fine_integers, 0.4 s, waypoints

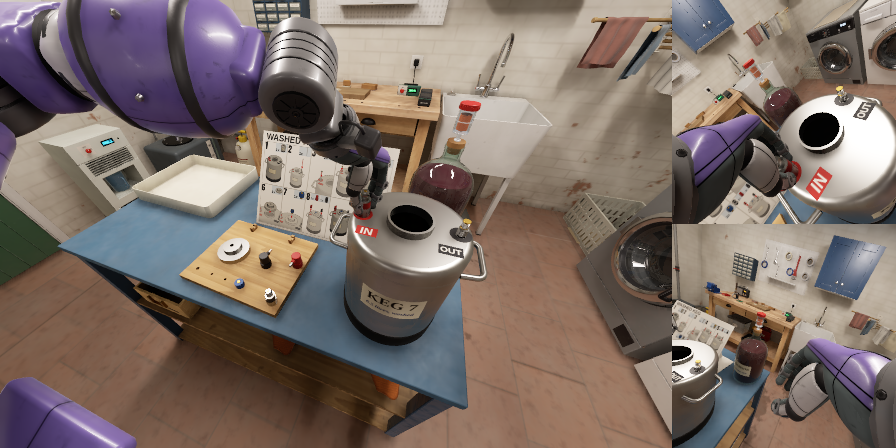R 435 -314 392, 17 32 -93, 97 10 21, 20, tips 15 29 125, 24 64 125, 6 64 125, -10 40 66. L 485 79 285, 0 0 -100, -91 41 0, 15, tips 16 -32 124, 23 -63 126, 6 -63 125, -10 -41 58. Base. Head 18 43. Camera 176 27 523, 70 23 -68, 32 -95 0
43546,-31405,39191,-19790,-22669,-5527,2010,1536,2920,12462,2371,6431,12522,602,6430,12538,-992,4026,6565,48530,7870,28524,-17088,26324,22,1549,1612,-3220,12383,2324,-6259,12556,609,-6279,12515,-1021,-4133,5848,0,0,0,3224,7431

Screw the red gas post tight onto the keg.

43506,-31439,39153,-19802,-22689,-5407,1996,1539,2898,12461,2347,6468,12548,603,6516,12538,-990,4026,6575,48530,7870,28524,-14371,27911,-82,61,1478,-4846,11765,2210,-5235,12233,606,-5426,12203,-1018,-4165,5656,-53,26,4,3218,7429
